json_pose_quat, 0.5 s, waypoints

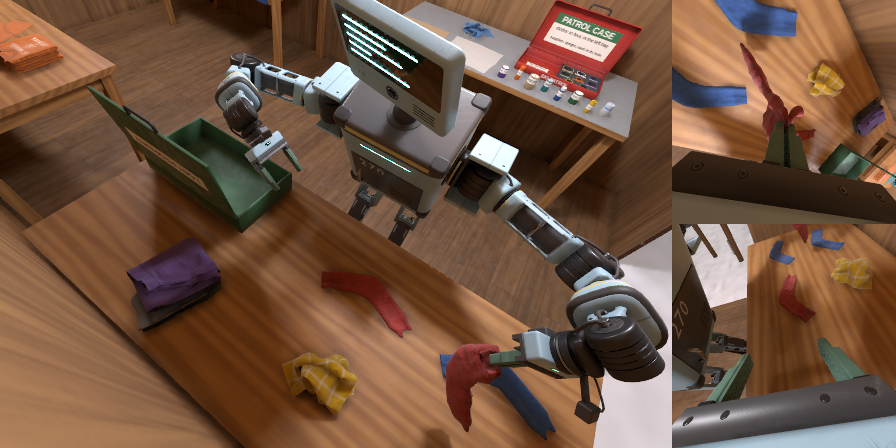R 346 -212 248, 0 77 -64, 100 -2 -3, 90. L 501 458 312, 14 -38 -92, 38 -83 40, 4. Base. Camera 846 219 941, -53 -26 -81, -57 81 11
{"right": {"position": [0.346, -0.212, 0.248], "rotation": [0.307, -0.649, -0.631, -0.294], "gripper": 0.090}, "left": {"position": [0.501, 0.458, 0.312], "rotation": [0.203, 0.957, 0.205, 0.029], "gripper": 0.004}, "base": [0.000, 0.000, 0.000]}

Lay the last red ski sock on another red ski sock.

{"left": {"position": [0.352, 0.324, 0.305], "rotation": [0.210, 0.956, 0.202, 0.028], "gripper": 0.000}}
